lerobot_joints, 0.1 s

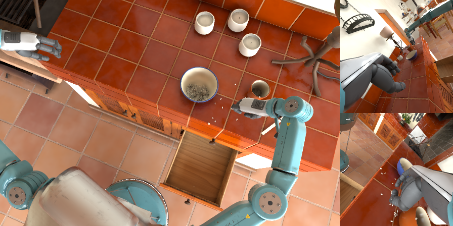R joints 119 43 -99 49 -44 88 102, 628 -311 946, 1 5 -100, 9 99 5, 2, tips 17 34 107, 19 60 108, 6 44 73. L joints 127 72 -73 83 132 -82 -36, 519 341 1133, 19 -32 -93, -46 81 -37, 34, tips 15 -22 124, 21 -71 125, 4 -72 125. Torso joints 156. Camera 305 -156 1857, 24 10 -97, 37 -93 -1
{"right_j1.pos": 119.0, "right_j2.pos": 42.9, "right_j3.pos": -98.6, "right_j4.pos": 49.1, "right_j5.pos": -44.3, "right_j6.pos": 87.7, "right_j7.pos": 102.4, "right_grip.pos": 2, "right_thumb_x.pos": 17.3, "right_thumb_y.pos": 34.4, "right_thumb_z.pos": 106.7, "right_index_x.pos": 19.0, "right_index_y.pos": 59.7, "right_index_z.pos": 108.2, "right_middle_x.pos": 6.4, "right_middle_y.pos": 43.6, "right_middle_z.pos": 73.5, "left_j1.pos": 127.2, "left_j2.pos": 71.8, "left_j3.pos": -72.8, "left_j4.pos": 83.2, "left_j5.pos": 131.8, "left_j6.pos": -81.5, "left_j7.pos": -35.7, "left_grip.pos": 35, "left_thumb_x.pos": 14.8, "left_thumb_y.pos": -22.4, "left_thumb_z.pos": 124.3, "left_index_x.pos": 21.2, "left_index_y.pos": -70.9, "left_index_z.pos": 125.3, "left_middle_x.pos": 4.0, "left_middle_y.pos": -71.7, "left_middle_z.pos": 124.8, "t1.pos": 156.5}

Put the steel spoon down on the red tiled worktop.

{"right_j1.pos": 121.5, "right_j2.pos": 39.4, "right_j3.pos": -97.8, "right_j4.pos": 42.1, "right_j5.pos": -45.3, "right_j6.pos": 89.4, "right_j7.pos": 101.9, "right_grip.pos": 9, "right_thumb_x.pos": 17.3, "right_thumb_y.pos": 30.4, "right_thumb_z.pos": 106.7, "right_index_x.pos": 18.0, "right_index_y.pos": 62.7, "right_index_z.pos": 108.2, "right_middle_x.pos": 6.4, "right_middle_y.pos": 43.7, "right_middle_z.pos": 74.1, "left_j1.pos": 127.2, "left_j2.pos": 71.8, "left_j3.pos": -72.8, "left_j4.pos": 83.2, "left_j5.pos": 131.9, "left_j6.pos": -81.5, "left_j7.pos": -35.8, "left_grip.pos": 35, "left_thumb_x.pos": 15.0, "left_thumb_y.pos": -22.8, "left_thumb_z.pos": 124.3, "left_index_x.pos": 21.2, "left_index_y.pos": -71.0, "left_index_z.pos": 125.3, "left_middle_x.pos": 4.0, "left_middle_y.pos": -72.4, "left_middle_z.pos": 124.8, "t1.pos": 156.5}
